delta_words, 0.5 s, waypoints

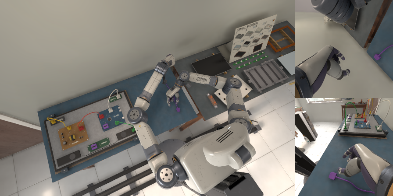R 240 1089 379, 20 78 -60, -95 0 -32, 24, tips 15 20 125, 15 74 126, 7 43 74, -10 40 66, -21 39 59. L 177 966 672, -24 66 71, -95 0 -32, 24, tips 15 -20 124, 15 -74 125, 6 -43 74, -10 -40 66, -21 -39 59. Base. Camera 1166, 4 93 36, 100 -4 0

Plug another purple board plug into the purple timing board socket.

R right 42 down 32 away 7 tipnear 2 tipright 1 close 1t500500500i500500500m500500500r500500500l500500499 L right 4 down 154 away 19 tipaway 0 close 1t500500500i500500500m500500500r500500500l500500500 B500500500
